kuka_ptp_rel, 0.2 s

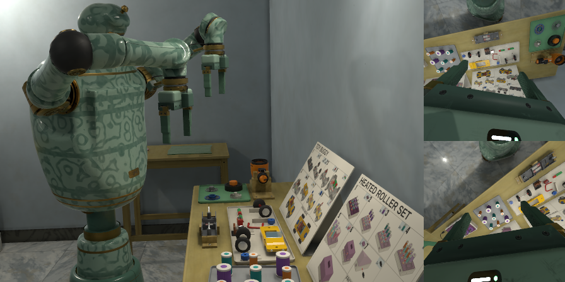R joints 118 38 -101 116 -104 104 -137, 389 -143 385, -1 0 -100, 0 100 0, 110. L joints 139 42 -109 114 159 -108 100, 372 175 479, -1 0 -100, 0 100 0, 110. Torso joints 406. Base. Camera 929 -1168 569, -39 90 -17, 92 39 -4

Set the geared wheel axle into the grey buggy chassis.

R: PTP_REL {A1 -0.08, A2 -0.36, A3 -0.05, A4 -0.40, A5 0.01, A6 0.02, A7 -0.07}
L: PTP_REL {A1 -0.19, A2 0.19, A3 -0.06, A4 -0.18, A5 -0.11, A6 -0.09, A7 -0.26}
SET_base({forward 5.5, left -19.9, turn_left -2.40})
